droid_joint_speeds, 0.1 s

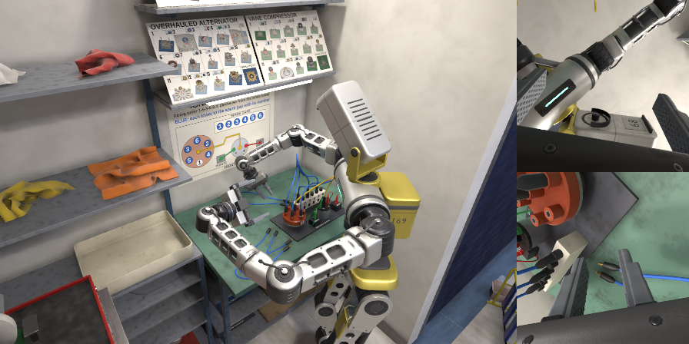R joints 89 57 -112 79 -73 99 -72, 365 -384 133, -56 2 -83, 83 3 -56, 32. L joints 83 33 -76 77 -15 92 -130, 388 37 413, -69 -71 -13, 41 -53 74, 110. Torso joints 472. Base. Camera 342 911 1043, 4 -86 -52, -100 -5 -1

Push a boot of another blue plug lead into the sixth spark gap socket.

[-0.10, 0.17, 0.11, -0.28, 0.02, 0.02, -1.33, 0.71, 0.01, -0.01, 0.00, -0.01, 0.01, 0.00, 0.01, 0.00, -0.006, 0.000, 0.000, 0.00]
